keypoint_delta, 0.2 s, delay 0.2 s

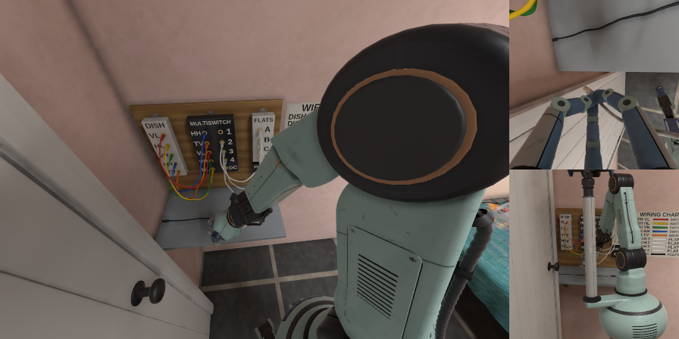R -136 567 278, -54 83 12, 71 52 -48, 0, tips 0 -3 143, 9 2 146, -9 2 146. Base. Head -25 43. Camera 1544, 0 69 73, 100 0 0

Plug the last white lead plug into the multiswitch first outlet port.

R521411505466455555494504497t500523482i464482465m536482466
